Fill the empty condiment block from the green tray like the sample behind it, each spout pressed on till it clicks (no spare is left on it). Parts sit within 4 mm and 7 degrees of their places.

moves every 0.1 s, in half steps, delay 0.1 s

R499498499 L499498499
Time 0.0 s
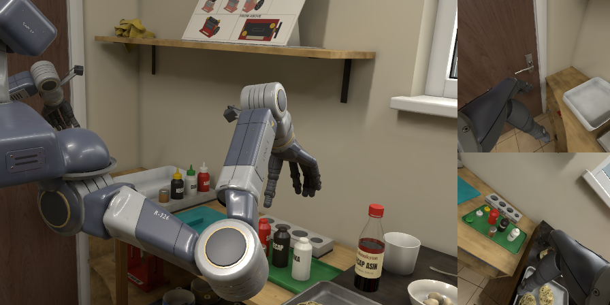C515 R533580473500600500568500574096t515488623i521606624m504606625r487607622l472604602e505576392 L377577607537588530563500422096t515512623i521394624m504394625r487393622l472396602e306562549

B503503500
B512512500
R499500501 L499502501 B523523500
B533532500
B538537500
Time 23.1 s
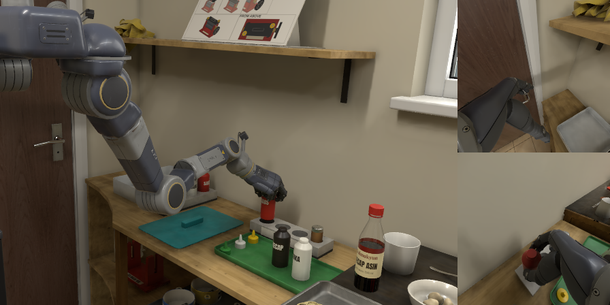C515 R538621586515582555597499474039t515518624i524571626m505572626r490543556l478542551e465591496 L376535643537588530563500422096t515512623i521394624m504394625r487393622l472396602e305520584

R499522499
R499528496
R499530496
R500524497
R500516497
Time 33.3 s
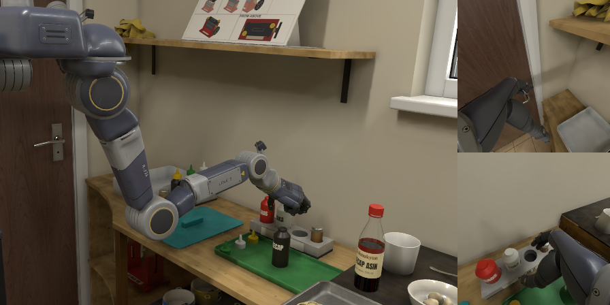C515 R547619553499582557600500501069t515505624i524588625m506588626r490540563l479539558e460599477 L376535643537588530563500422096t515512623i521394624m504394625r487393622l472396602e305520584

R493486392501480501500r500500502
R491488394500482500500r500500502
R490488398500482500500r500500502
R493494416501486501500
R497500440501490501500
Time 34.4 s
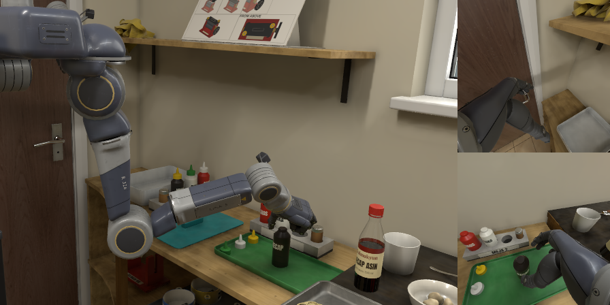C515 R544617521489582556598500520069t515505624i524588625m506588626r490540566l479539559e453602468 L376535643537588530563500422096t515512623i521394624m504394625r487393622l472396602e305520584

R496528523t500509500i500492500m500492500
R491558544t500513500i500488500m500488500
R490566536t500512500i500488500m500488500
R495554518t500511500i500488500m500487500
R497532506t500509500i500495500m500494500
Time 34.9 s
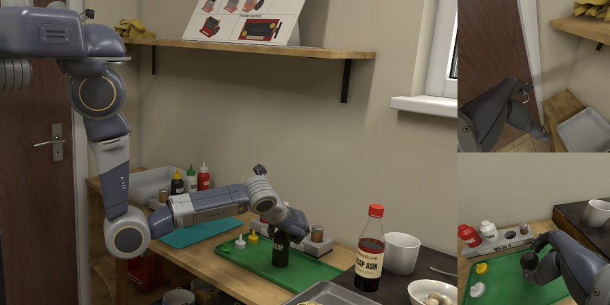C515 R543629529489582556598500520043t515517624i524575626m506575626r490540566l479539559e451602468 L376536643537588530563500422096t515512623i521394624m504394625r487393622l472396602e305520584

R499512499t500497500i500499500
Rt500504499i499498499m500498498
R499504499t500509498i499494499m500495498r500500497l500501498
Rt500515498i499493499m500494498l501500497
Rr500500497l501501497
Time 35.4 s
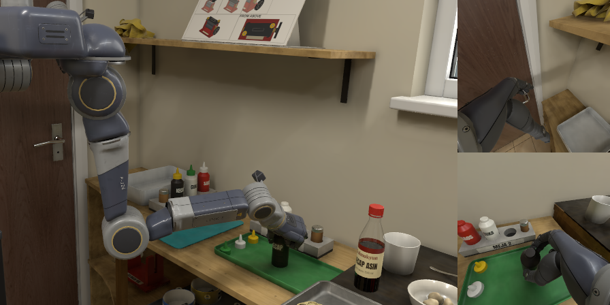C515 R542631529489582556598500519041t515517624i524573625m506573625r490540564l479539558e450602468 L376535643537588530563500422096t515512623i521394624m504394625r487393622l472396602e305520584

Rt501515498i499492499m500493499r500500497l501501497
Rr500500497
R500496500m500492498r500500497l500500498
R504472504r500500497l500500498
R509444516
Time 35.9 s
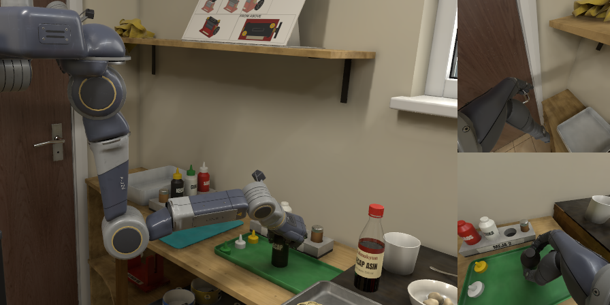C515 R543629529488582556598500520040t515518624i523573626m506572625r490540559l479540554e451602468 L376535643537588530563500422096t515512623i521394624m504394625r487393622l472396602e305520584

R524434541500502500500t501515497m500493498r500501497l500501498
R534444564500504500500e561482522
R544464579500504500500
R548482587501504499500r499501499l500501499
R548494590501504499500
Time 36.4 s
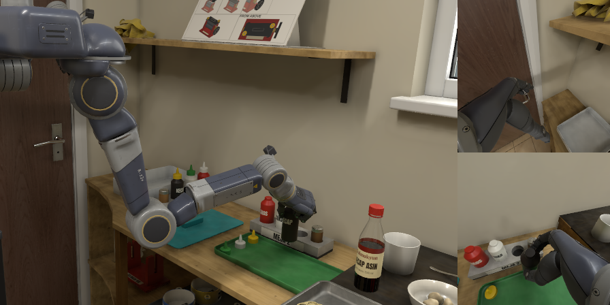C515 R551618545490582556599501517039t515518624i523573626m506572625r491541557l479541552e463598473 L376535643537588530563500422096t515512623i521394624m504394625r487393622l472396602e305520584

R545498584
R534502564500504500500
R522508542
R511512520
R504508504
